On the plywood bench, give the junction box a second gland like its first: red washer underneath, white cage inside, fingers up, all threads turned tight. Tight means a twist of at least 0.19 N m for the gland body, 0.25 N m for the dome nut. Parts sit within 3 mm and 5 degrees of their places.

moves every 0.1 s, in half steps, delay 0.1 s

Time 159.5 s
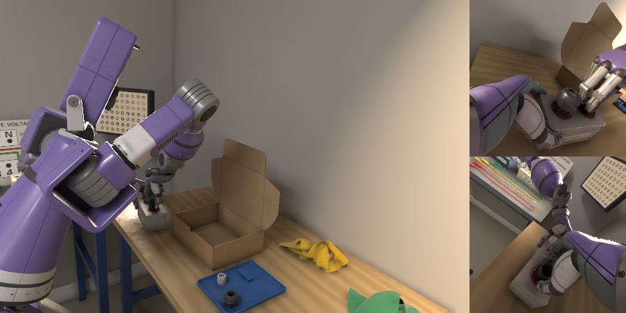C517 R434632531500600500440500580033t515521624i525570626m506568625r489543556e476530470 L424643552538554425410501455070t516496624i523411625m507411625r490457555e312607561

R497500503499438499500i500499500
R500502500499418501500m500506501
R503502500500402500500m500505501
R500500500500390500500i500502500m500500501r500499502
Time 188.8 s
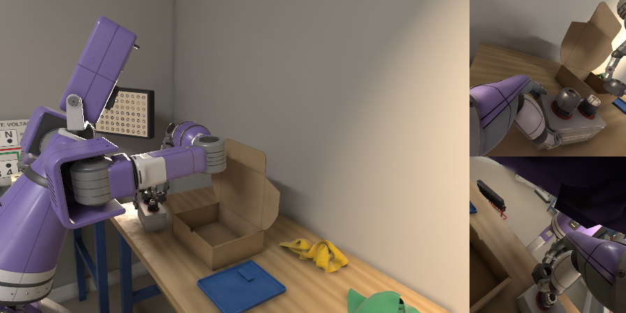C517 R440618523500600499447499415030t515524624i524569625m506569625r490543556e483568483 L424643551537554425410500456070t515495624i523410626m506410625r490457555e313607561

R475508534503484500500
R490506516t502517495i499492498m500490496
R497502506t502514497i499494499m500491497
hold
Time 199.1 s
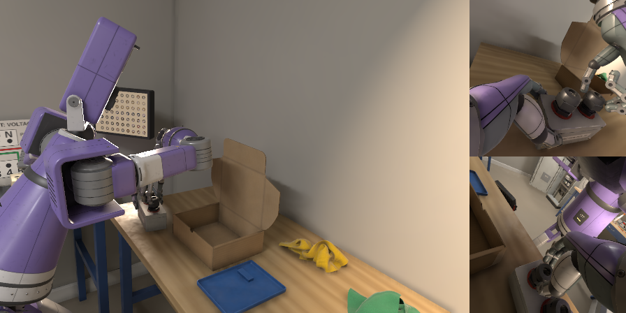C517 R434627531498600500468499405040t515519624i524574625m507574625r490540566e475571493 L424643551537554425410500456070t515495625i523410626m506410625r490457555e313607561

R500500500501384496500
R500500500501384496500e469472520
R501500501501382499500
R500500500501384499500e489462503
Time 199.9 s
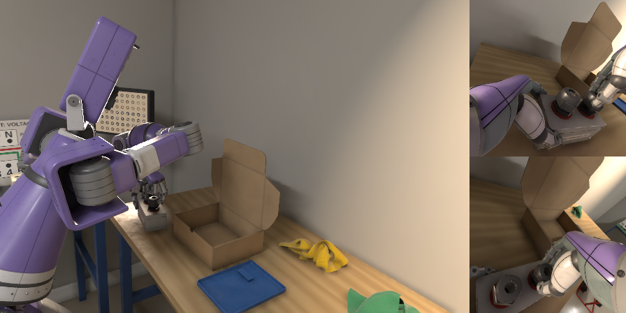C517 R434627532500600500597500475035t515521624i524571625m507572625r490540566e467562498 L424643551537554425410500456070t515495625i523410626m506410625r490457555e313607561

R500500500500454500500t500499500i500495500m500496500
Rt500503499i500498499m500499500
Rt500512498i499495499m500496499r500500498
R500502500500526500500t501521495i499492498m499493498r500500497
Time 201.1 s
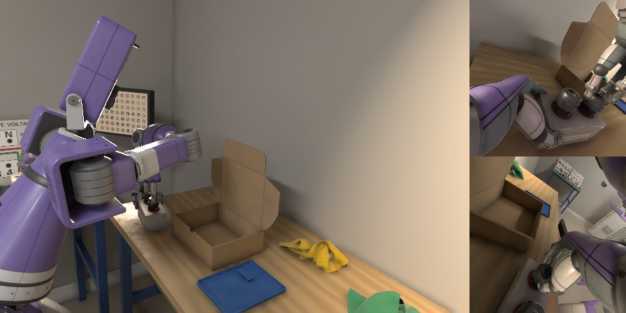C517 R434627532501600500529500404030t515524624i524567626m506571625r490540558e466567499 L424643552537554425410500456070t515495624i523410626m506410625r490457555e313607561

R499502499501616501500
R500502500500616500500r500501499
R499502501500616500500
R499502501501616501500
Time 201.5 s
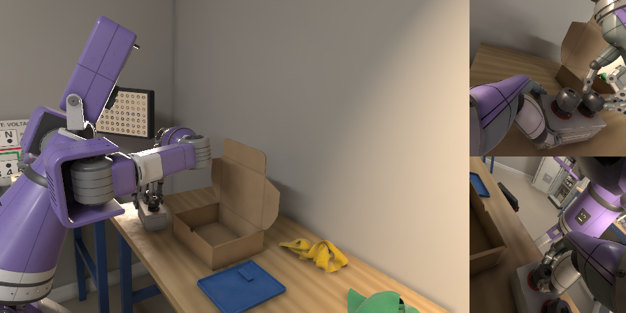C517 R434627532501600499450500414030t515524624i524567626m506570625r490542556e474570493 L424643552537554425410500456070t515495624i523410626m506410625r490457555e313607561

R500502500503614500500
R500502500503616500500
R500502500501616501500e558478408
R501502501501616501500
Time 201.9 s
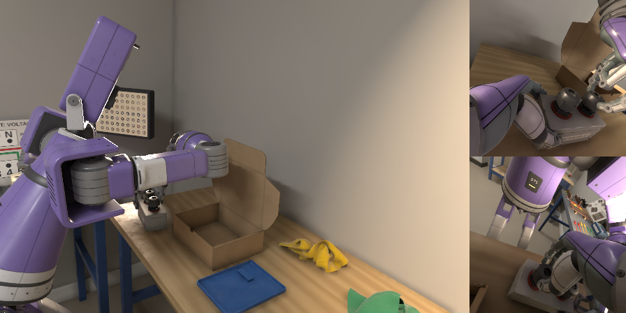C517 R434627532500600500403500477030t515524624i525567626m506570625r490542556e487571478 L424643552537554425410500456070t515495624i523410626m506410625r490457555e313607561

R501502501501618499500
R501502501501602499500e516426440
R501502501501570501500
R501502501501548501500
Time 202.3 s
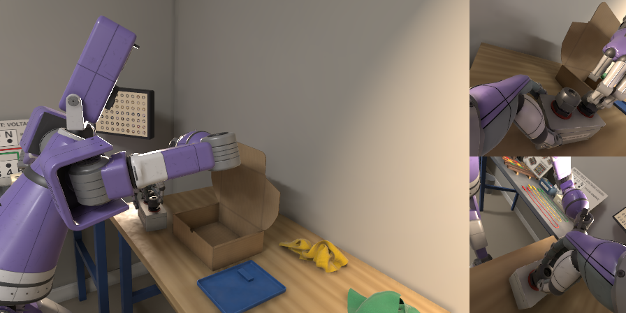C517 R434627532500600500413500549030t515524624i525567626m506570625r490542556e494560463 L424643551537554425410500456070t515495624i523410626m506410625r490457555e313607561

R501502501500542500500
R497502500500540500500e459402511
R499500501500534497500t500512497i499495498m500494498e431376528
R501500501500524497500t500501500i500499500m500499500
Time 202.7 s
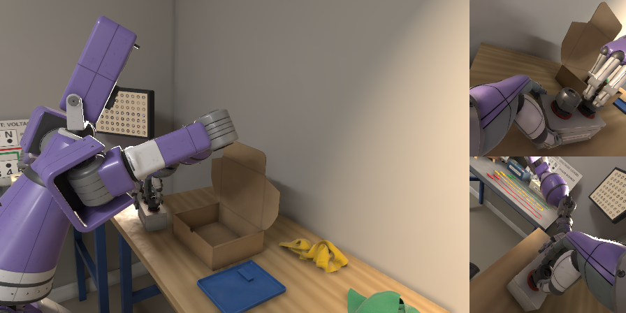C517 R434627532499600500432499573030t515523624i524567625m506570625r490542556e490546462 L424643551537554425410500456070t515495624i523410626m506410625r490457555e313607561

R503500500500514497500t501500500i500501500m500501500
Rt501499500i500502500m500502500
R503502500t501499500i500502500m500503500
R501502501500500500500t500498500i500502500m500503500
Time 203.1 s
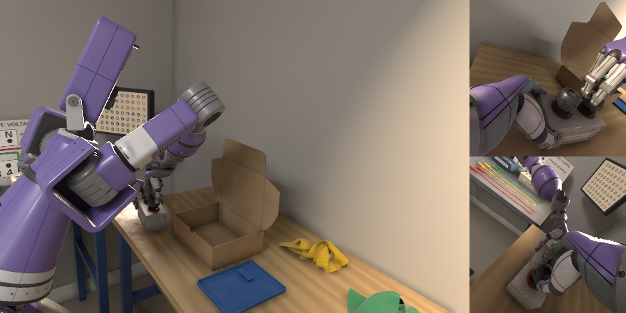C517 R434627532500600500438500579034t516521625i525570626m506571625r490542556e480531466 L424643551537554425410500456070t515495625i523410626m506410625r490457555e313607561

Rt500497500i500503500 Li500515500
hold
R497500500500484500500t500499500i499503500r500499504e530536490
R497500500500452500500r500498506
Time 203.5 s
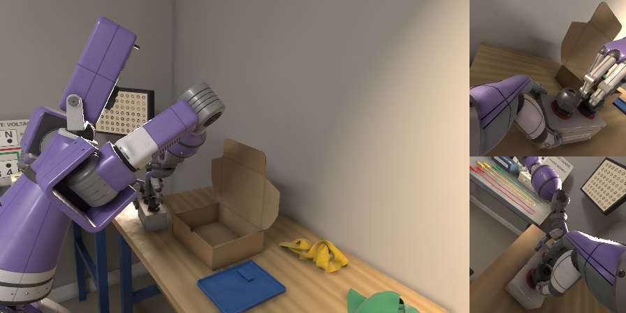C517 R434627532500600500438500578040t516518625i525573626m506574625r490542556e480531466 L424643551537554425410500456070t515495625i524410626m506410625r490457555e313607561

R503500500500426500500r500498506
R507500498500408500500t499501500r500499505
R500500500500396500500r500500504
R497500500499386501500
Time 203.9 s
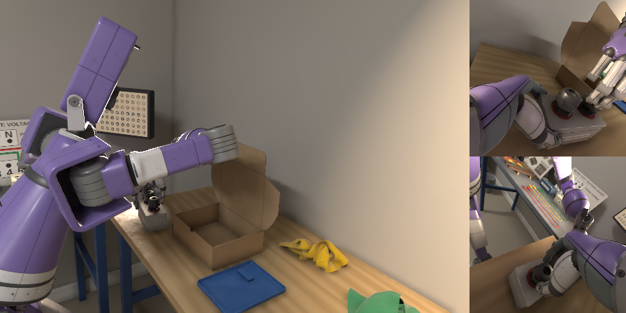C517 R434627532500600500406500535040t515519625i524574626m506574625r490540564e492555464 L424643551537554425410500456070t515495625i524410626m506410625r490457555e313607561

R497500500500382500500
R500500500500384500500
R500502500499386499500
R499502501500384497500
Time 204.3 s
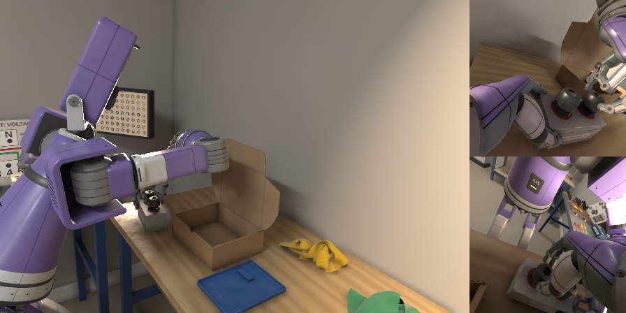C517 R434627532499600500411499455040t515519625i524574626m506574625r490540565e487567479 L424643551537554425410500456070t515495625i524410626m507410625r490457555e313607561

R499500501500384497500e436516569
R500500500500382497500e439520561
R500502500500384497500
R500502500501384496500
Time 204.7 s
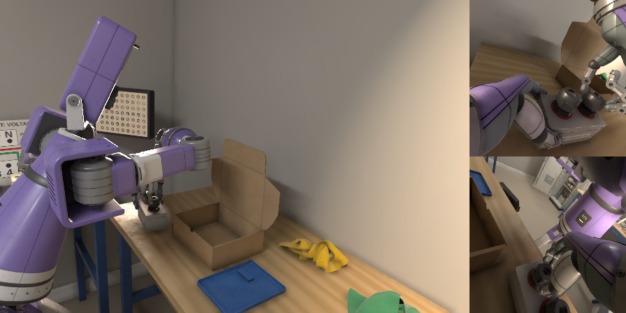C517 R434627532498600500472499404040t515519625i524574626m506574625r490540566e474571493 L424643551537554425410500456070t515495625i524410626m507410625r490457555e313607561

R500500500501384496500
R500500500503386497500e471466519
R500500500501384499500
R501498501501386499500
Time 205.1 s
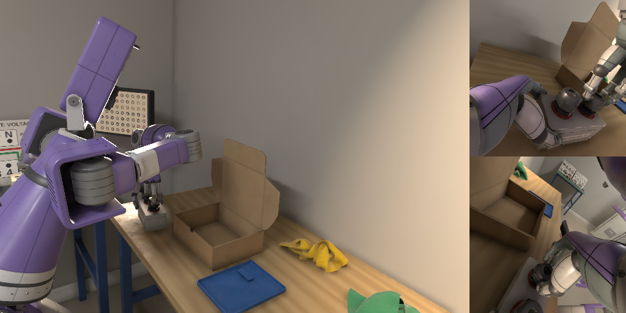C517 R434627532499600500551501414040t515519625i524574626m506574625r490540566e466568499 L424643551537554425410500456070t515495625i524410626m507410625r490457555e313607561

R500500500499384499500t500502500i500498500m500499500
R500500500499388499500t500506500i500494500m500495500
R500500500500390500500e531482474
R500500500500420500500t500505500i500494500m500495500e531500477
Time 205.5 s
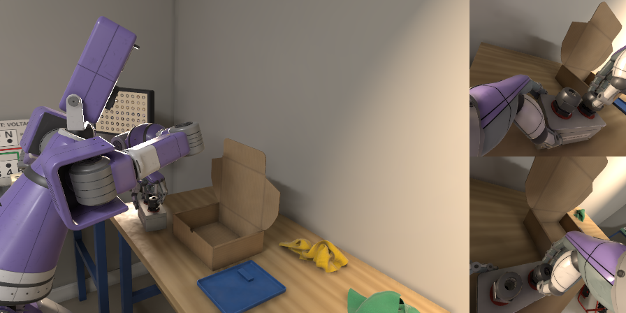C517 R434627532500600500598500479034t515522625i524571626m506571625r490540566e467562498 L424643551537554425410500456070t515495625i524410626m507410625r490457555e313607561

R501500499500462500500t500502500i500498500m500499500
R500500500t500511497i499495498m500496498r500500499
R500500500500502500500t501519495i499491497m500493497r500500497
R500500500500534500500t501523493i498489497m500490496
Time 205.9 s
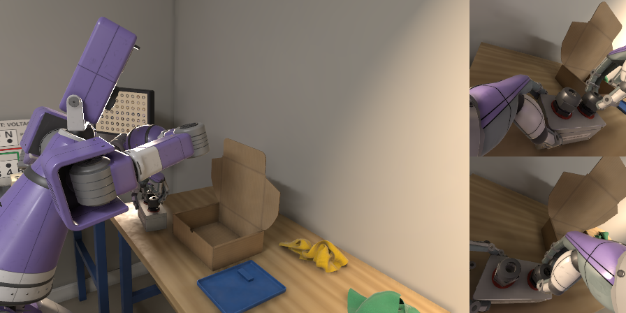C517 R434627532500600500600500506031t516524625i524569625m506570625r490540565e471562495 L424643551537554425410500456070t515495625i524410626m507410625r490457555e312607561

R500500500500578500500t501521494r500500497
R500500500500606500500t502522494r500500497e471516525
R500500500500614500500e472504520
R500500500500616500500i499489497r500500497
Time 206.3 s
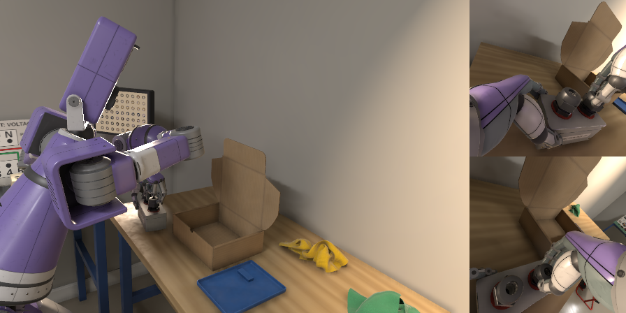C517 R434627532500600500588500452030t514524624i524568625m506570625r490540561e467565498 L424643551537554425410500456070t515495625i524410626m507410625r490457555e313607561

R500500500500614500500
R500500500500614500500r500501497
R500500500500616500500
R500500500500614500500e534512477
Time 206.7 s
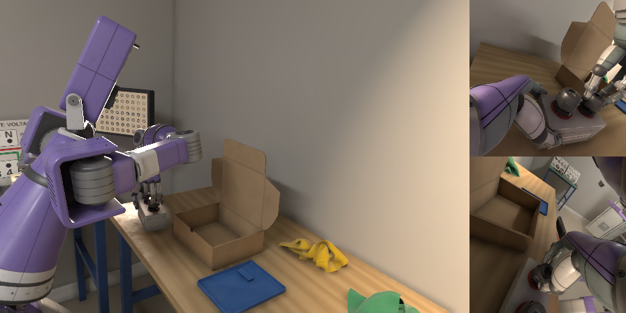C517 R434627532500600500525500403029t514525624i525568625m506570625r490541557e466568499 L424643551537554425410500456070t515495625i524410626m507410625r490457555e313607561

R500500500500616500500t503521494m499489497r500501499
R500500500500616500500
R500500500500614500500
R500500500500614500500
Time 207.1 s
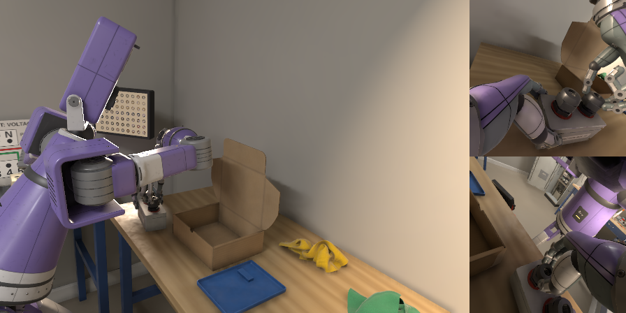C517 R434627532500600500446500416029t515525624i525568625m506569625r490542556e475571493 L424643552537554425410500456070t515495624i524410626m506410625r490457555e313607561

R500500500500614500500
R500500500500616500500
R500500500501616501500e554478413
R500500500501616501500
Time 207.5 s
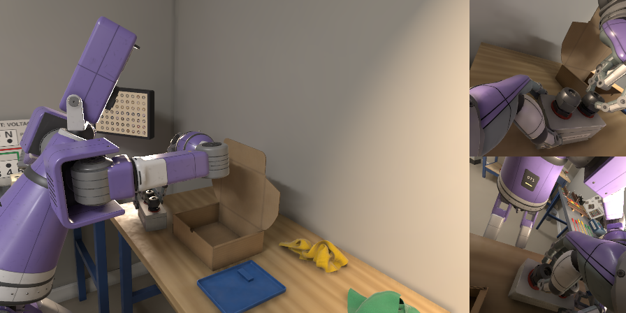C517 R434627532501600499402501482029t515525624i525568625m506569625r490542556e488571477 L424643552537554425410500456070t515495624i524410626m506410625r490457555e313607561

R499500501501614501500e526432427
R499500501501596501500
R499498501501570501500 Lt503469497m499517498
R499500501501552501500
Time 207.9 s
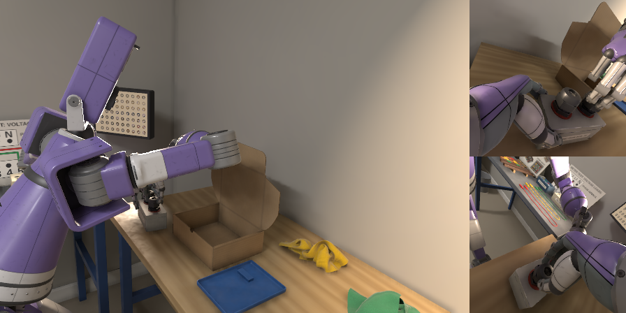C517 R434627531500600500415500552029t515524624i525568625m506569625r490542556e494558463 L424643551537554425410500456070t515495625i524410626m506410625r490457555e313607561

R497500503500548500500e461402509
R499500501500542500500t501512497i499494499m500495498r500501500e433376527
R500500503500528500500t500501500i500499500m500499500r500501500
R503500503500514500500t500499500i500501500m500501500r500499500
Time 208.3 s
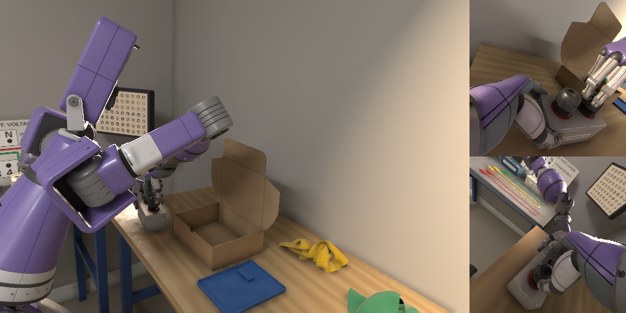C517 R434627531500600500435500576030t515524624i525568625m506569625r490543556e486539463 L424643551537554425410500456070t515495625i524410626m506410625r490457555e313607561

Rt500499500i500502500m500502500r500499500
Rt500499500i500503500m500503500
R500500500t500498500i500503500m500503500
Rt500497500i500503500m500503500
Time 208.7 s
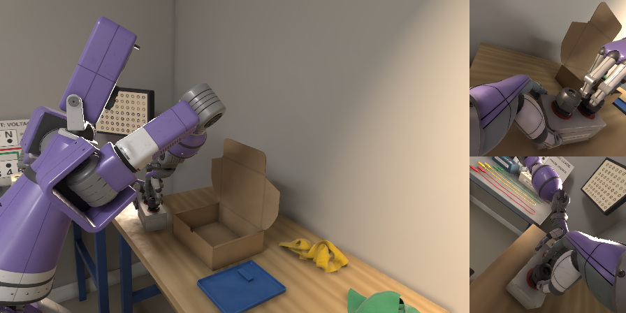C517 R434627532500600500438500578035t515521625i525571625m506572625r490542556e480532466 L424643551537554425410500456070t515496625i524410626m506410625r490457555e313607561

hold
R499500501500486500500r500499504e527534492
R499500501500454500500i499501500r500499505e568600479
R503500500500426500500t500501500r500500506
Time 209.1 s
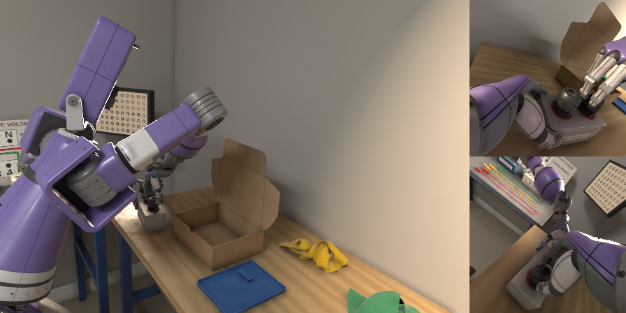C517 R434627532501600500432500574040t515519625i525573625m506574625r490541558e482534465 L424643551537554425410501456070t515496625i524410626m506411625r490457555e313607561

R504502499499408501500t500501500r500499505
R501500499500394500500r500499504
R497500500500384500500
R499500501500384500500r500500502
